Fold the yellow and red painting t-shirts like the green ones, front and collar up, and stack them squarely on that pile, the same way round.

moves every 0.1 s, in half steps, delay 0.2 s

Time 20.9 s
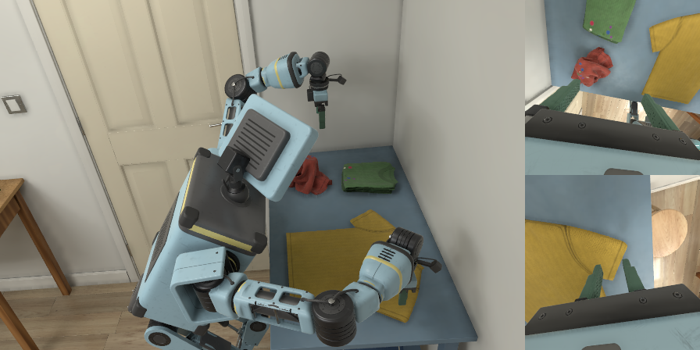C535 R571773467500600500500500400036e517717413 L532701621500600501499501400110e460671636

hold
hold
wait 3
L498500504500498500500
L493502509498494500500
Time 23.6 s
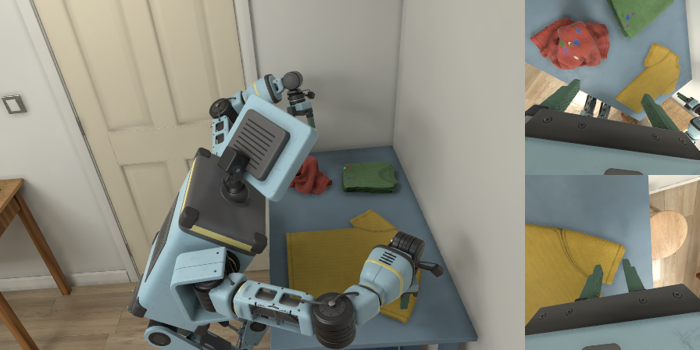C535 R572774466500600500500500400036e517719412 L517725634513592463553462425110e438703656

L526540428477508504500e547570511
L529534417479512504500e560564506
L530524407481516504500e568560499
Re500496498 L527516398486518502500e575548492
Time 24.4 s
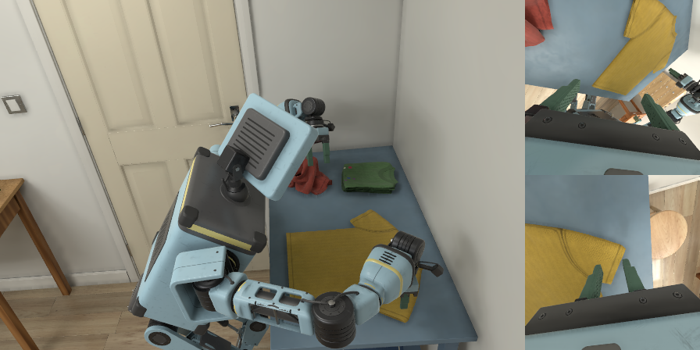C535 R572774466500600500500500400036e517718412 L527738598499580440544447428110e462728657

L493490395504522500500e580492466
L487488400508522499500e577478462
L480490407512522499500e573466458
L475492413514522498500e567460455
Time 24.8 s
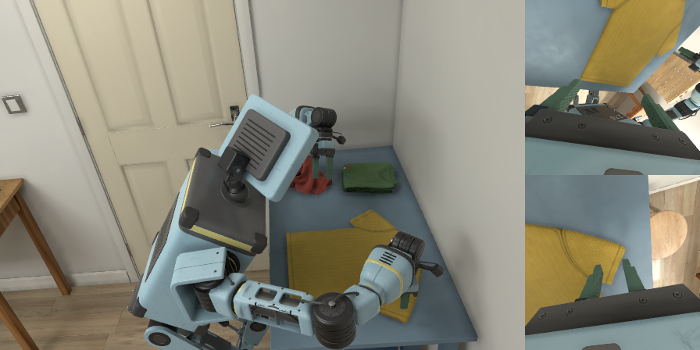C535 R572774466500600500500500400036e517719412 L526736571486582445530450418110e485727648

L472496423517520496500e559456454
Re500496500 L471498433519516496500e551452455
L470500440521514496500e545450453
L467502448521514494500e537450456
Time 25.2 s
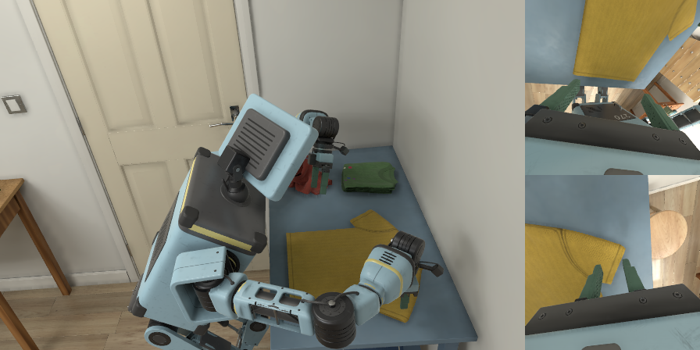C535 R572774466500600500500500400036e517718412 L521734555481588457517460410110e496720641

L470504457521512492500e529446455
L474508465521508492500e523448458
L475508471519508494500e516450462
L478508478519506494500e512452463
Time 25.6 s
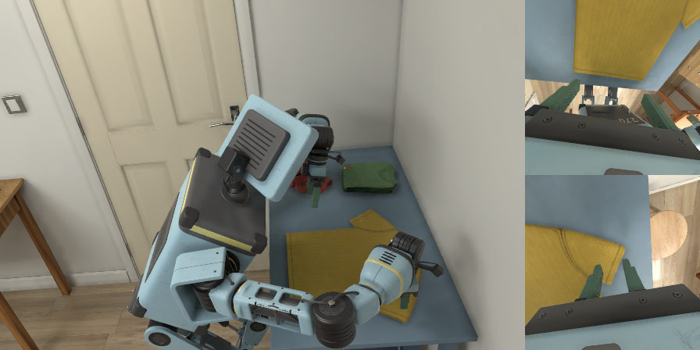C535 R572774466500600500500500400036e517718412 L515735544482595474507475403110e505708630

L480510484519504494500e508456467
L483508488517504494500e505462468
L487508491515504494500e503466474
L489508493513502493500e503472476
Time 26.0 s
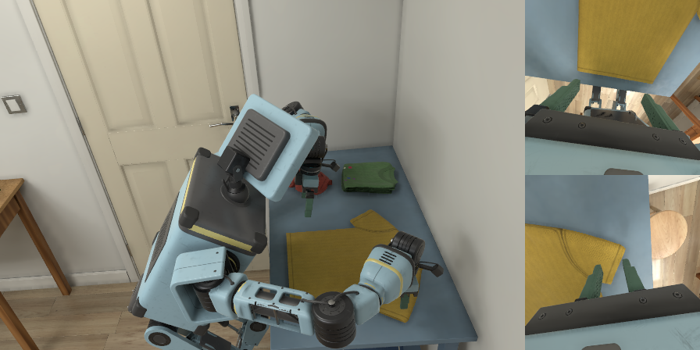C535 R572774466500600500500500400036e517718412 L510738539487599491501491400110e508696620

L490506495509502495500e500478482
L494504497506502497500e499484488
L496502500506500499500
L498502500504500498500
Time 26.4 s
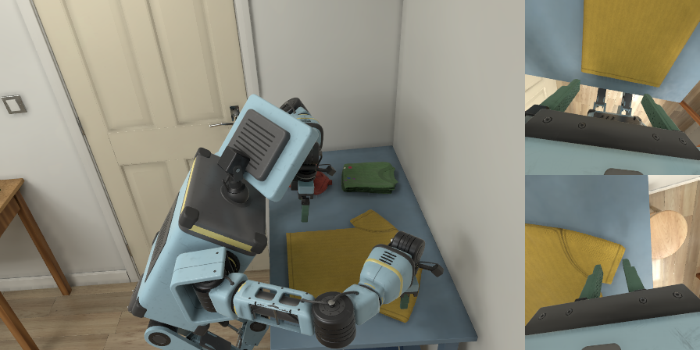C535 R572774466500600500500500400036e517718412 L508739538490600498500498400110e508691616

hold
hold
L503508494498506500497
L507516487498512500492
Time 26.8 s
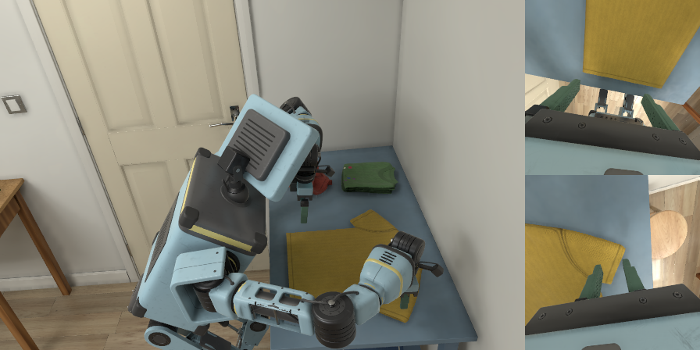C535 R572774466500600500500500400036e517718412 L507739538491600500499500400110e508690614

L512526479500518498500
R500502500 L513532473500524498494
L513536469498528498500
R500502502 L511538469496528498494e521518470
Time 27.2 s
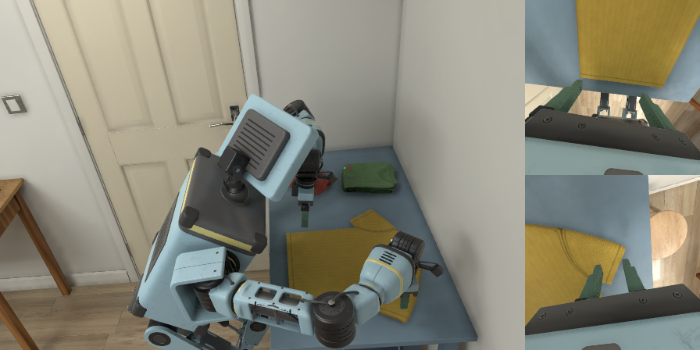C535 R572774466500600500500500400036e517718412 L509743534492600501489500401096e511692612

R500502502 L510538467496530498500e520514468
L508536467498530496494
R500504500 L508534467498530496500
L506534464498528498494
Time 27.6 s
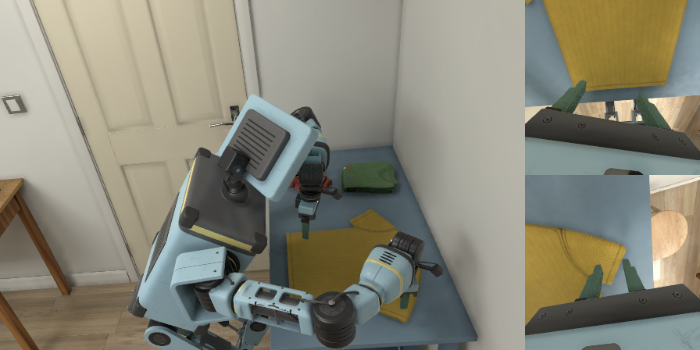C535 R572774466500600500500500400036e517718412 L512752527494600501467499406084e516696605

R500504500 L504532464498528498500
L504530466496530496493
R498504500 L502530466496530496500
L500530466498530498494
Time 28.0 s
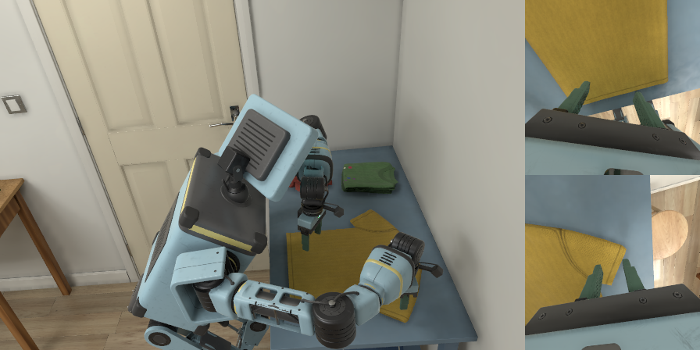C535 R572775466500600500500500400036e517719412 L513760519497600501444499417071e521701595

R500504502 L500528464498530498500
R500504502 L502526464498528498495
R500504500 L500526466498528498500
R500504500 L498524464498530498495
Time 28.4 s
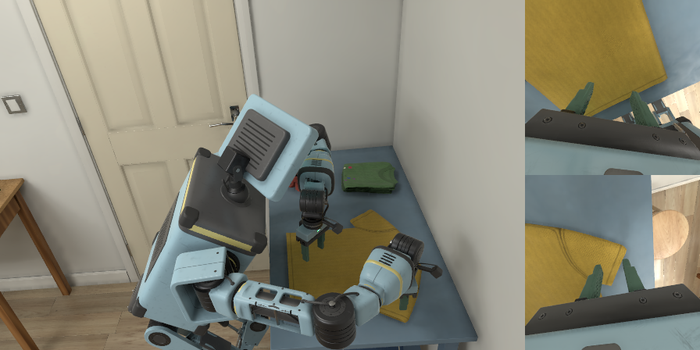C535 R572776466500600500500500400036e517719412 L513765512498600500428499430060e524705589

R500504500 L496522463498530498500e506512462
R500504500 L492522463498530498496e504506464
R500504500 L488522464498530500500
R498506500 L482522464500530500496
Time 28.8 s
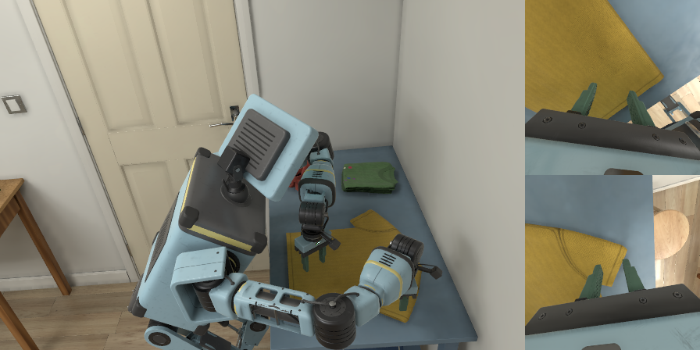C535 R572777467500600500500500400036e517719412 L513771504500600500414500448051e525708580

R500506500 L478518461500530500500
R500506500 L472518461500528500496
R500508502 L470518463498528500500
R500508502 L468516464498530500497
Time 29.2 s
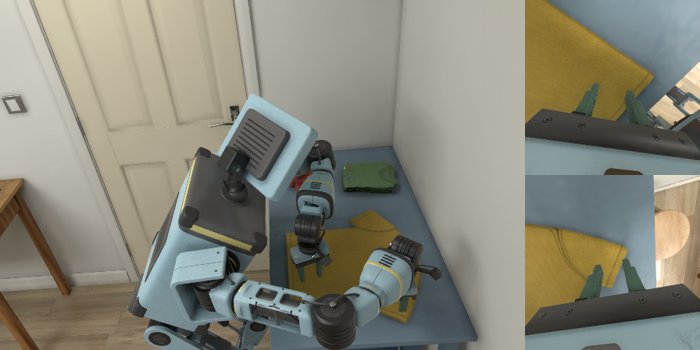C535 R572778466500600500500500400036e517720412 L509775495500600500405500470043e526711571

R500506500 L466514464500528500500
R500506500 L467512466500526500500
L475510473498520500500
R500504500 L482506482498514500500
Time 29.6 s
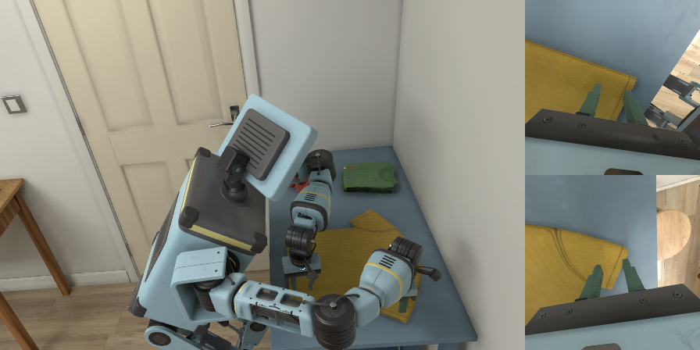C535 R572780467500600500500500400036e517721412 L501779487500600500400500491040e525714561

L491502491
L496500496500502500497
L500500500500500500497
hold
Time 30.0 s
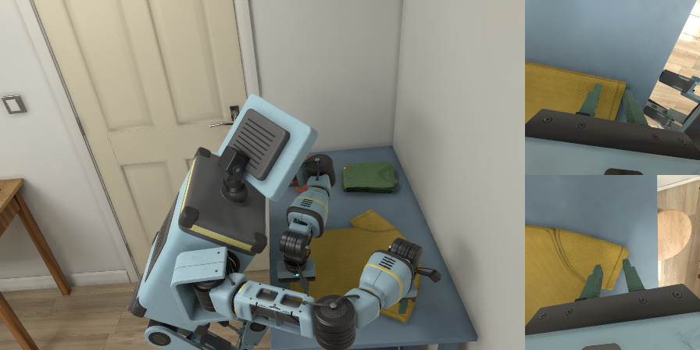C535 R572781467500600500500500400036e517721412 L498780484500600500400500500040e524716556

hold
hold
R500512500 L502512500
R500524500 L504526500e500506498
R498528500498500502500 L504530502
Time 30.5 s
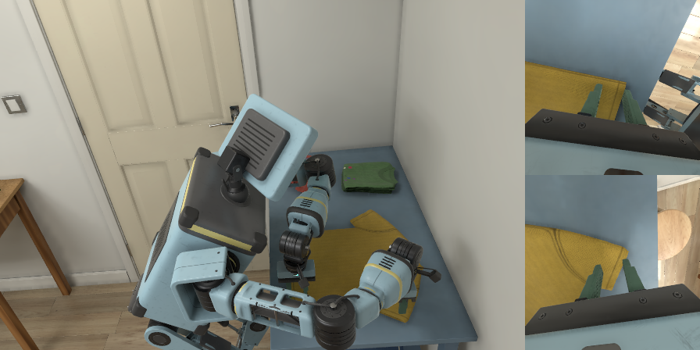C535 R572781467500600500500500400036e517721412 L498780484500600499400500500037e524716556

R498526500 L502526502
R500516500 L500516502
R500506500 L500506500500502498500
hold
